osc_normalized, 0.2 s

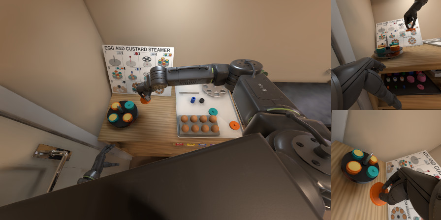R 489 0 149, 0 -1 -100, 72 70 -1, 3, tips 13 27 104, 14 48 106, 6 38 53, -8 35 47, -18 35 42. L 265 217 8, 27 -57 -78, -96 -9 -27, 81, tips 13 10 103, 18 -89 104, 3 -90 105, -11 -90 102, -24 -88 86. Base. Head -15 60. Camera 116 -17 631, 48 -13 -87, -26 -97 0

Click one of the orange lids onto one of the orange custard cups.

[0.091, 0.284, 0.049, 0.000, 0.000, 0.000, 1.00, 0.000, 0.000, 0.000, 0.000, 0.000, 0.000, 0.000, 0.000, 0.000, 0.000, 0.000, 0.000, 0.000, 0.000, 0.000, 0.000, 0.002, 0.000, 0.000, 0.000, 0.000, -1.00, 0.000, 0.000, 0.000, 0.000, 0.000, 0.000, 0.000, 0.000, 0.000, 0.000, 0.000, 0.000, 0.000, 0.000, 0.000, 0.000, 0.000, 0.000, 0.000, 0.000]
